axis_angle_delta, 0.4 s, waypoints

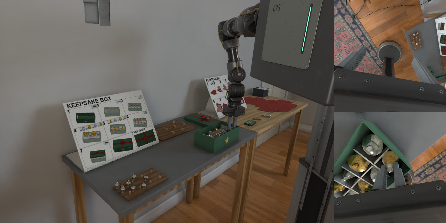R 14 -570 74, 0 0 -100, -99 -13 0, 16. L 570 118 574, 1 0 -100, 0 -100 0, 110. Base. Camera 484 586 546, -9 -95 -31, -100 9 3

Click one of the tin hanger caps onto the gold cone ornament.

right position: 0.0 -0.1 -0.4; rotation: -0.47 0.88 0.03 0.5; gripper: 0.0
left position: 0.0 -0.1 0.0; rotation: 0.12 0.97 -0.19 0.2
base: 0.0 0.1 0.0
